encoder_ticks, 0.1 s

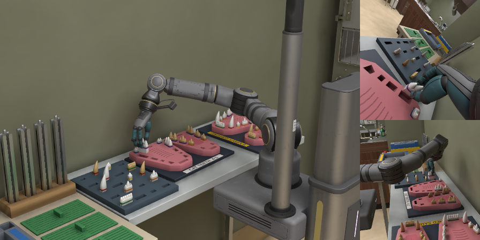R joints 32 87 100 78 -58 79 -55, 496 194 887, -1 1 -100, -21 98 1, 12, tips 13 25 105, 18 49 106, 4 50 105. Torso joints 474. Base. Camera -822 1307 1605, 67 -66 -34, -70 -71 0
2409,3037,3188,2938,1386,2946,1421,12,13,25,105,18,49,106,4,50,105,474,0,0,2048

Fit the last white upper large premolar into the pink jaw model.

2385,3053,3179,2885,1392,2981,1340,0,14,34,103,18,42,104,4,48,104,474,0,0,2048
